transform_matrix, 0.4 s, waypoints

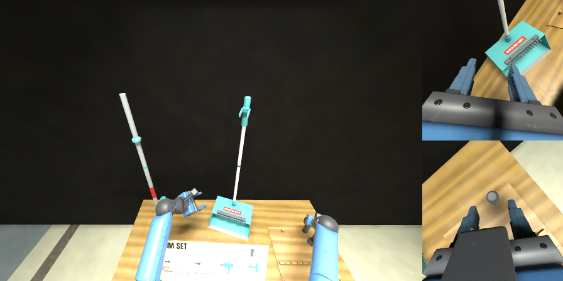R 578 -527 138, 49 -28 -83, -50 -87 0, 53. L 620 52 271, 59 -56 -59, -81 -41 -42, 56. Base. Head 0 34. Camera 119 0 977, 82 0 -57, 0 -100 0
right matrix: 0.716 -0.498 0.489 0.578 -0.412 -0.867 -0.280 -0.527 0.564 -0.001 -0.826 0.138; gripper: 0.053
left matrix: 0.011 -0.811 0.585 0.620 -0.721 -0.411 -0.557 0.052 0.692 -0.416 -0.589 0.271; gripper: 0.056
base: 0.000 0.000 0.000
head: 0.002 0.601

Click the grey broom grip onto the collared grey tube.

right matrix: 0.716 -0.498 0.489 0.606 -0.412 -0.867 -0.280 -0.544 0.564 -0.001 -0.826 0.089
left matrix: 0.011 -0.811 0.585 0.620 -0.722 -0.411 -0.557 0.052 0.692 -0.416 -0.590 0.271
head: 0.005 0.602
